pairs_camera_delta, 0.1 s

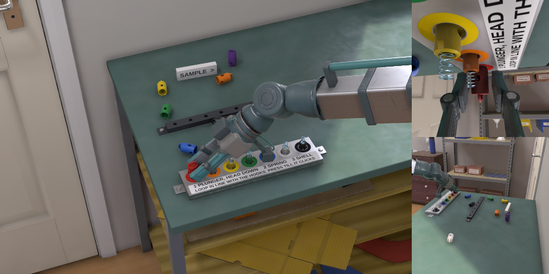R -18 65 1449, -69 60 41, 13 66 -74, 29. Base. Camera 1059, -5 -74 -67

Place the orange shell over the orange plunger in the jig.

position x=+0 y=-14 z=-12 | base forward=+0 left=+0 turn_left=+0.0
